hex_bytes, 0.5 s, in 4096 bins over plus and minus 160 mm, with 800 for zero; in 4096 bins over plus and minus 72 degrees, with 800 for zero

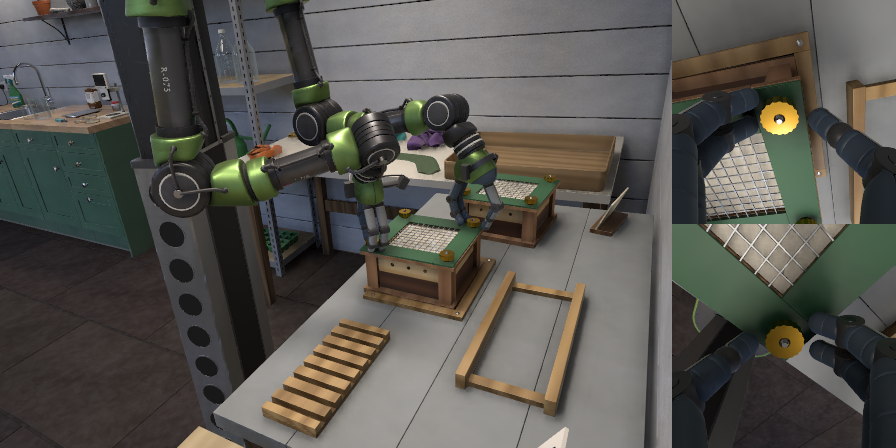R 28 444 909, 0 100 0, 27 -1 -96, 37, tips 0 -28 145, 12 26 147, -12 26 147. L 252 444 958, 0 100 0, 67 0 -74, 37, tips 0 27 145, 12 -27 147, -12 -26 147. Base. Camera 565, -4 40 91, 99 10 0

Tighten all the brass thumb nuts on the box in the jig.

7FF7FE7F9800800800BB88008328008007CB7FF8007CE8007F47F8802800800800BB98007CB80080083E800800839800800800800
